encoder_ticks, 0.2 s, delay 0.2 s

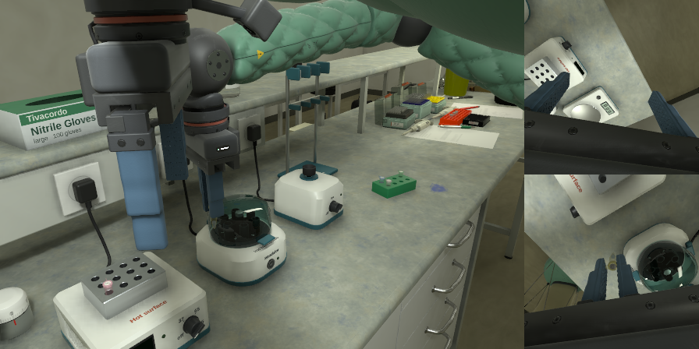R joints -52 131 56 99 -67 84 14, 789 -337 193, -1 0 -100, 45 -89 -1, 15. L joints 116 14 -94 79 -66 97 -115, 803 -98 327, 0 0 -100, 0 100 0, 110. Torso joints 586. Camera 737 199 465, -4 -92 -39, -100 5 -3
1455,3533,2690,3171,1286,3003,2211,15,3365,2209,981,2943,1293,3153,742,110,586

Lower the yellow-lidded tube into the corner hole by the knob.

1393,3633,2707,3028,1304,2986,2167,11,3366,2210,981,2945,1293,3153,743,110,586
